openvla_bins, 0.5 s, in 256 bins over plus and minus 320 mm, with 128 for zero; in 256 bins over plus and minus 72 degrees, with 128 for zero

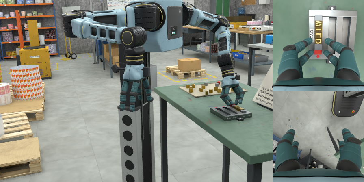R -1 37 1043, 4 97 25, 46 -24 85, 112, tips 19 -66 131, 19 66 131, -19 66 131, -19 -66 131. L 492 57 1526, 16 97 -16, -96 11 -24, 29, tips 19 23 131, 19 -23 131, -19 -22 131, -19 22 131. Base. Camera 1369, -4 -97 -25

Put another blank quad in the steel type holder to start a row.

128 128 128 128 128 128 255 128 128 128 128 128 128 128 128 128 128 128 128 126 108 148 129 140 132 66 128 128 128 128 128 128 128 128 128 128 128 128 128 128 128
